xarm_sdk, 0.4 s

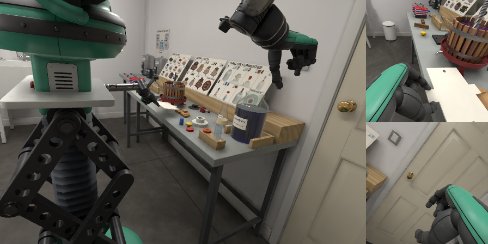R 466 -258 1147, 51 0 -86, 86 0 51, 32, tips 15 14 124, 15 79 125, 6 44 74, -10 40 66, -22 39 59. L 432 535 851, 68 5 -73, 8 -100 0, 14, tips 15 -25 124, 16 -64 126, 6 -45 62, -10 -43 56, -22 -41 51. Base. Camera -8 -559 1184, 48 80 -35, 87 -48 10
right.set_servo_cartesian([466.2, -257.6, 1147.3, 149.5, -0.3, 90.0])
right.set_gripper_position(286)
right.move_thumb(14.8, 14.2, 123.9)
right.move_index(14.8, 79.1, 125.1)
right.move_middle(6.4, 43.9, 73.9)
right.move_ring(-9.8, 40.0, 65.7)
right.move_little(-21.8, 39.5, 59.2)
left.set_servo_cartesian([432.4, 535.2, 850.5, -179.9, -42.8, 4.3])
left.set_gripper_position(124)
left.move_thumb(15.4, -25.4, 124.4)
left.move_index(16.2, -63.7, 125.6)
left.move_middle(6.4, -45.1, 62.5)
left.move_ring(-10.5, -43.1, 55.8)
left.move_little(-21.8, -41.3, 51.2)
base.move(0.0, 0.0, 0.0)

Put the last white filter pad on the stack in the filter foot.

right.set_servo_cartesian([466.2, -257.7, 1147.3, 149.5, -0.3, 90.0])
right.move_thumb(14.9, 13.6, 123.8)
right.move_index(15.3, 79.6, 125.0)
right.move_middle(6.4, 43.9, 74.0)
right.move_ring(-9.9, 40.2, 65.5)
right.move_little(-21.3, 39.4, 58.6)
left.set_servo_cartesian([425.1, 540.3, 899.9, -179.9, -42.8, 4.3])
left.set_gripper_position(3)
left.move_thumb(20.0, -59.5, 111.3)
left.move_index(21.1, -31.2, 110.4)
left.move_middle(6.4, -45.1, 62.4)
left.move_ring(-10.8, -43.5, 55.5)
left.move_little(-21.3, -41.3, 51.2)
